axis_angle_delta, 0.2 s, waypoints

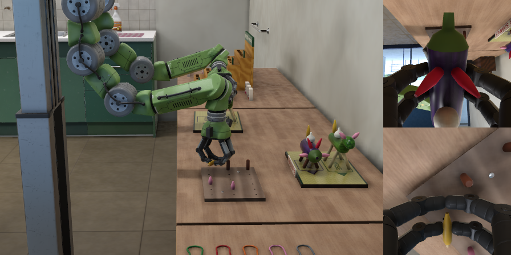R 492 -247 39, 0 0 -100, 82 -57 0, 0, tips 18 -7 130, 18 4 130, -18 12 130, -18 -12 130. L 530 19 202, -1 -88 -47, 100 -4 6, 39, tips 18 27 146, 18 -28 146, -18 -30 146, -18 29 146. Base. Camera 357 -1936 646, 3 96 -27, 100 -3 0

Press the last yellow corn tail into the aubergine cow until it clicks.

right position: 0.0 0.0 0.0; rotation: -0.12 0.99 -0.01 0.1; gripper: 0.0; thumb: 0.0 0.4 -0.2; index: 0.0 -0.6 -0.4; middle: 0.0 -0.6 -0.3; ring: 0.0 0.6 -0.3
left position: 0.0 0.0 0.0; gripper: 2.4; thumb: 0.0 -2.4 -0.9; index: 0.1 3.4 -1.4; middle: 0.0 3.6 -1.5; ring: 0.1 -3.4 -1.3
